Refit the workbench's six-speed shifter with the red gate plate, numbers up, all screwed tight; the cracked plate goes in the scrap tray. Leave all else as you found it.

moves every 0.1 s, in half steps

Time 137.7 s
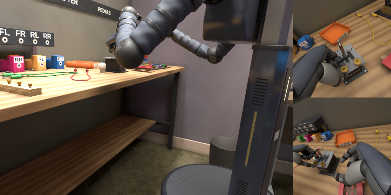C513 R489500557468557425408500539017t515525625i515569625m506544574r490540566l479539560e597506563 L465513521518594530585501448005t514466624i515436626m506456570r491460561l479460555e485508423

L502500501498482499500m500500497r500500497l500500498
L502500501501468498500
L502500501501462498500i507538480m500500497r499499497l500499498
L502500501498462499500
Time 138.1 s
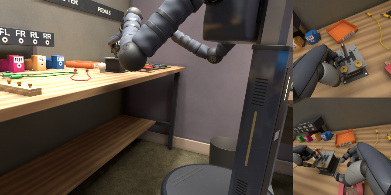C513 R489500557468557425408500539017t515525625i515569625m506544574r490540566l479539560e597506563 L465513522512594533594500466004t512466623i516435626m506456567r490459559l479460553e488511428

L501500498498460499500t509466484m500500497l500499498
L500500496498460499500
L500500494498460499500t503466483m500499498r500499499l500499499
L502498490499464497500t498471484i507536481e511506534
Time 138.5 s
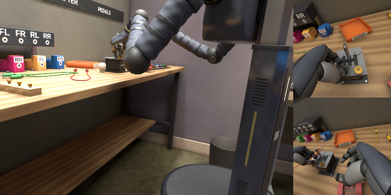C513 R489500558468557425408500540017t515525625i515569625m506544574r490540566l479539560e598506563 L464514523501594535600501495000t524451619i516440625m507456564r490459557l478459551e491514437

R502496494 L508498486499478497500t496482489i506533482m500499499r500499499e504502519
Lt495487493i506529484r500499499
L511498498t494489494r500499499
R504498501 L512498502498502499500t494488494
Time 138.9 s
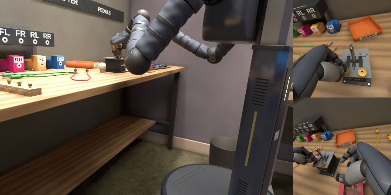C513 R488500556468558425408500539017t515525625i515569625m506544574r490540566l479539560e597506563 L463514521498594535600500506000t526444616i516445624m507455563r490458556l478458551e492514439

Lt494488493i506531483
R506498502
Lt495488492i507532482
hold
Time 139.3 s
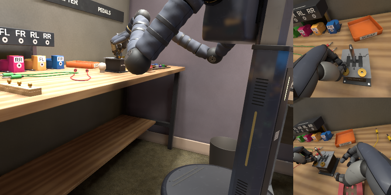C513 R489500557468558425408500539017t515525625i515569625m506544574r490540566l479539560e597506563 L464513521498594534600500506000t526444616i516444624m507455563r490457556l478458551e491514439

L502498501500500500500t494494496i505525488m500499498r500499498l500499498
Lt493502500i503517493m500499497
L506498500t491509503i500508498r500499498
Lt491516505i499499501m500499498r499499498l500499499
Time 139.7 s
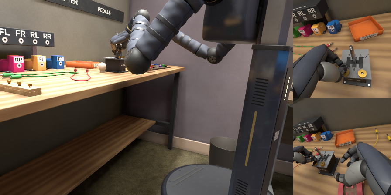C513 R489500557468558425408500539017t515525625i515569625m506544574r490540566l479539560e598506563 L463513521497594534600501507000t526447617i516445624m507454560r490456554l478457549e491514439

Li499499501m500501502r500500501l501501501
hold
L506502500t492513506i499500500m500501502r500501502l500501501
L505502498t492518506i499495500m500500505r500501504l501502504
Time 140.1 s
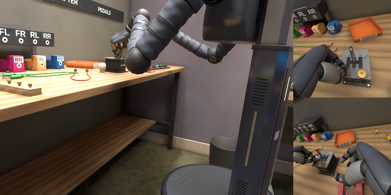C513 R489500557468557425408500539017t515525625i515569625m506544574r490540566l479539560e598506563 L463513521497594535600501507000t523450617i516443626m507455562r490457555l478458550e491514439

L505502498t492523506i499491500m500502508r500504507l501503508
Lt493524506i499490500m500501511r500502509l501502506
Lt493527507
Lt493529507r500500504l500500502
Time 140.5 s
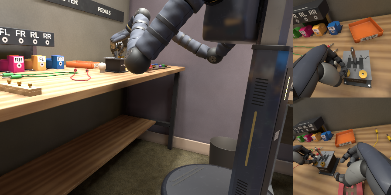C513 R489500557468558425408500539017t515525625i515569625m506544574r490540566l479539560e598506563 L463512521497594535600501507000t519457619i515434626m507457571r490460563l479461557e491513439

L505510504t492528506m499500502r500500502
Lt492528505l500500502
Lt492530504
Lt491531503
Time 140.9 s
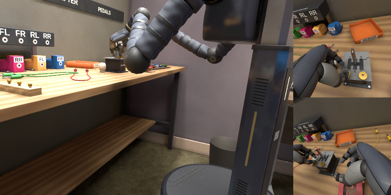C513 R489500557468558425408500539017t515525625i515569625m506544574r490540566l479539560e598506563 L462511521496594535600501507004t518464622i515432626m506457574r490460566l478461559e491513440

Lt491531503
Lt491532503
L516518502496510499500t491533502
L526528504495522496500t491534502
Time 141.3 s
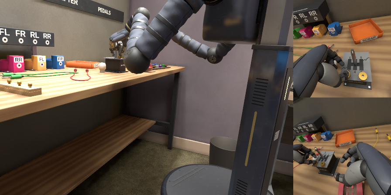C513 R489500557468558425408500539017t515525625i515569625m506544574r490540566l479539560e598506563 L462511521496594535600501507005t517465622i515432626m506457574r490460566l478461559e490513439

L531532503495532496500t490535502
L525530503495536496500t489539503
L518528503495536496500t489543504
L516528502495536496500t489545504
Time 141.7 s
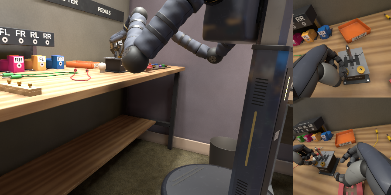C513 R489500557468558425408500539017t515525625i515569625m506544574r490540566l479539560e598506563 L464512522504594534599501483000t517459619i515432626m506457574r490460566l478461559e489512434

L517528500495538496500t489547504
L515528499496538494500
L516528498496536494500t490548503
L517530496495534496500t490548503
